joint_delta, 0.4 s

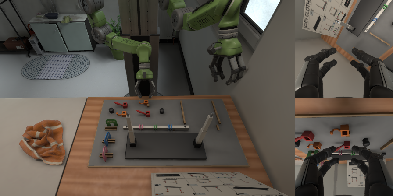R joints -58 -19 16 97 -7 -87 -4, 385 46 106, 62 2 -79, -2 100 0, 40, tips 18 -28 147, 18 28 147, -18 28 147, -18 -28 147. L joints 20 -19 83 62 45 -126 55, 537 364 370, 39 14 -91, -78 -47 -41, 38, tips 19 27 147, 18 -27 146, -18 -27 147, -18 27 147. Torso joints 822. Base. Camera 999 80 786, -66 -2 -75, -2 100 -2

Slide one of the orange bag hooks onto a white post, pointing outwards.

R498512485473484538492501i500500500m500500500r500500500 L501500500500501501500501t500500500i500499500m500500500r500501500 B500500500
